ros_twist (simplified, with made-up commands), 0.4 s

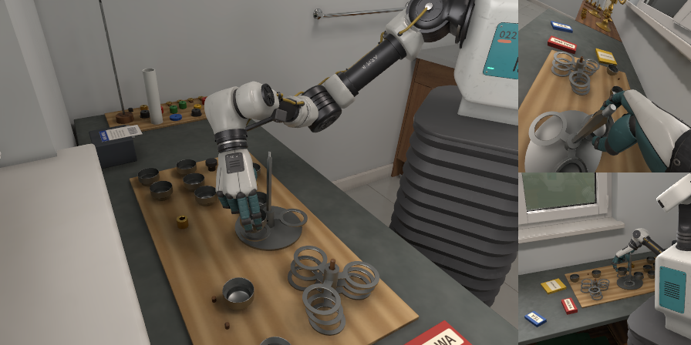R 522 -361 861, -10 14 -99, 82 57 0, 48, tips 15 15 125, 24 78 125, 6 79 125, -10 42 57, -22 41 51. Base. Camera 1007 -39 1320, -72 -46 -52, -53 85 0

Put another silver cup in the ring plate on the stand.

twist: {linear: {x: -0.002, y: 0.003, z: 0.001}, angular: {x: 0.00, y: -0.01, z: 0.01}}
gripper: {position: 0.033}
thumb: {thumb_x: 0.000, thumb_y: -0.005, thumb_z: 0.001}
index: {index_x: 0.000, index_y: 0.000, index_z: 0.000}
middle: {middle_x: 0.000, middle_y: 0.000, middle_z: 0.000}
ring: {ring_x: 0.001, ring_y: 0.002, ring_z: -0.003}
little: {little_x: 0.000, little_y: 0.000, little_z: 0.000}
cmd_vel: {linear: {x: 0.000, y: 0.000}, angular: {z: 0.000}}
